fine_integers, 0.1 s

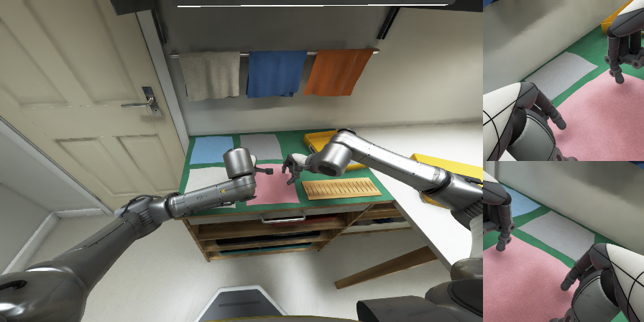R 548 -221 39, 0 21 -98, 100 7 1, 27, tips 14 21 134, 17 80 135, 7 47 80, -11 43 71. L 549 -80 40, -1 -13 -99, -98 17 -1, 27, tips 14 -21 134, 16 -81 136, 7 -47 80, -11 -43 71. Base. Head -4 45. Camera 136 -8 563, 70 -4 -71, -6 -100 0
54846,-22146,3856,-20377,-21878,-2287,2676,1364,2068,13434,1654,8019,13524,671,4709,8010,-1075,4349,7131,54875,-7996,3996,19565,-23341,1454,2656,1372,-2110,13425,1640,-8078,13562,702,-4694,8020,-1078,-4326,7099,0,0,0,-641,7923

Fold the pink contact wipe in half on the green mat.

54745,-22114,2955,-20396,-21897,-2306,2677,1362,2118,13365,1647,8034,13526,665,4718,8102,-1075,4352,7215,54861,-8176,2909,19557,-23340,1550,2648,1335,-2099,13422,1555,-8045,13557,667,-4704,7942,-1082,-4372,7020,1,26,1,-637,7923
